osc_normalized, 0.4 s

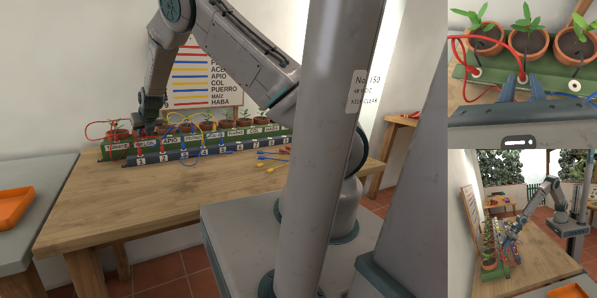R 684 334 104, 67 19 -72, 28 -96 0, 26. Base. Camera -228 299 367, 88 -30 -36, -32 -95 1

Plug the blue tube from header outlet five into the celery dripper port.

[-0.214, -0.401, 0.330, -0.051, 0.208, -0.080, 0.53, 0.000, 0.000, 0.000]
